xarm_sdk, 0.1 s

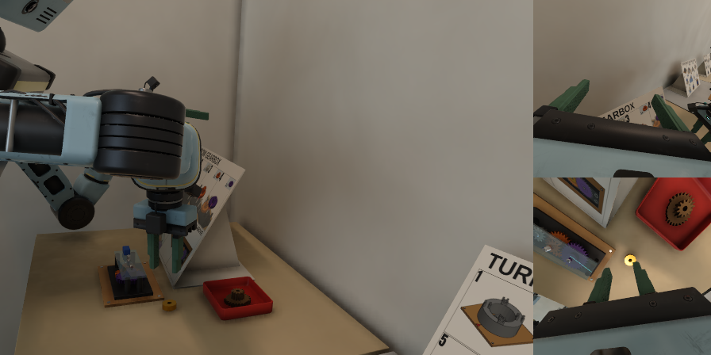R 426 -70 89, 3 4 -100, 84 -55 0, 38. L 515 264 348, 84 -53 -6, -54 -82 -18, 110. Base. Camera 367 -894 428, 29 94 -19, 96 -28 7
right.set_servo_cartesian([426.0, -70.3, 88.9, 179.8, -2.5, 56.9])
right.set_gripper_position(293)
left.set_servo_cartesian([515.3, 263.9, 348.3, -108.8, -79.0, -103.9])
left.set_gripper_position(850)
base.move(0.0, 0.0, 0.0)

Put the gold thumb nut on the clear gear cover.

right.set_servo_cartesian([434.6, -86.4, 58.9, 179.9, 0.0, 61.9])
left.set_servo_cartesian([515.6, 264.3, 348.0, -108.9, -79.1, -103.8])
